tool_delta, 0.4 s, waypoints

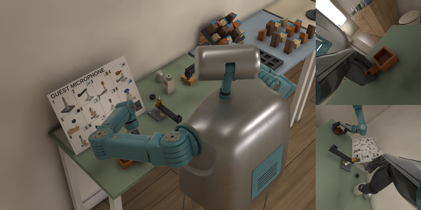R 171 1206 1500, -39 91 16, -90 -34 -26, 50, tips 15 14 124, 24 79 125, 7 79 126. L -95 1365 1145, 1 100 1, -54 0 84, 20, tips 15 -29 124, 23 -65 125, 6 -64 125. Base. Camera 1379, 0 68 73, 100 0 0

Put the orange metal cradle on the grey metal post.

R500500500500500500501t500500501i500501501m500501500 L497502477500500492485t502477492i499511497m500512495
